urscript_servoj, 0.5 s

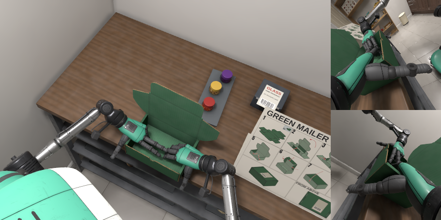R joints 35 34 -39 85 97 -64 -74, 478 -66 5, 6 36 -93, 2 93 36, 87, tips 91 -12 93, 21 93 125, 4 86 126, -13 80 121, -28 83 110. L joints 32 27 -27 86 81 -79 -70, 473 86 4, 2 -23 -97, 1 97 -23, 96, tips 109 5 74, 27 -144 96, 5 -166 82, -9 -33 98, -20 -32 93. Torso joints 270. Base. Camera 39 -180 1124, 48 19 -85, 45 -89 5
servoj([0.6183, 0.6016, -0.6826, 1.4893, 1.6991, -1.1114, -1.2887]) # right
rq_move(24) # right
set_thumb([0.091, -0.012, 0.093]) # right
set_index([0.021, 0.093, 0.125]) # right
set_middle([0.004, 0.086, 0.126]) # right
set_ring([-0.013, 0.080, 0.121]) # right
set_little([-0.028, 0.083, 0.110]) # right
servoj([0.5519, 0.4700, -0.4720, 1.5035, 1.4176, -1.3726, -1.2153]) # left
rq_move(0) # left
set_thumb([0.109, 0.005, 0.074]) # left
set_index([0.027, -0.144, 0.096]) # left
set_middle([0.005, -0.166, 0.082]) # left
set_ring([-0.009, -0.033, 0.098]) # left
set_little([-0.020, -0.032, 0.093]) # left
set_torso([0.270])
set_base([0.000, 0.000, 0.0000])

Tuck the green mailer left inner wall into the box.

servoj([0.6176, 0.6028, -0.6803, 1.4937, 1.6980, -1.1107, -1.2884]) # right
rq_move(14) # right
set_middle([0.004, 0.094, 0.125]) # right
set_ring([-0.013, 0.080, 0.122]) # right
set_little([-0.027, 0.083, 0.110]) # right
servoj([0.5518, 0.4700, -0.4698, 1.5079, 1.4152, -1.3738, -1.2140]) # left
set_thumb([0.109, 0.004, 0.075]) # left
set_middle([0.004, -0.160, 0.094]) # left
set_ring([-0.009, -0.027, 0.092]) # left
set_little([-0.020, -0.026, 0.087]) # left
set_base([0.000, 0.000, -0.0001])
